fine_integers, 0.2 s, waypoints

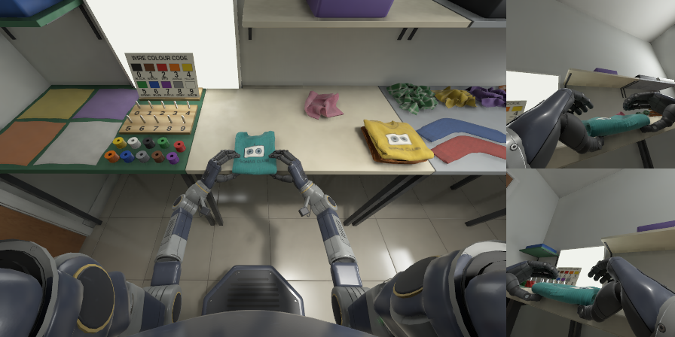R 516 -72 790, 50 82 -27, 47 0 88, 59, tips 15 11 124, 21 84 125, 4 85 125, -13 86 122, -28 87 109. L 517 64 790, 51 -82 -27, -47 0 -88, 59, tips 15 -11 124, 21 -84 125, 4 -85 125, -13 -86 122, -27 -87 109. Base. Head 0 55. Camera 105 0 1355, 57 0 -82, 0 -100 0
51632,-7215,79032,11347,21633,18388,5886,1481,1055,12446,2120,8381,12526,364,8502,12507,-1296,8588,12188,-2765,8717,10907,51701,6373,79005,-11273,21608,-18420,5917,1513,-1059,12437,2138,-8438,12540,372,-8513,12529,-1257,-8580,12195,-2737,-8691,10909,0,0,0,17,9579

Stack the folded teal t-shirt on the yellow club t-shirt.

52006,-7112,80278,11358,21623,18385,5560,1481,1155,12446,2121,8151,12525,363,8321,12506,-1296,8488,12188,-2765,8517,10907,52270,6273,80255,-11289,21587,-18428,5590,1513,-1159,12437,2139,-8174,12539,372,-8313,12529,-1257,-8480,12195,-2737,-8530,10912,18,0,0,17,9573
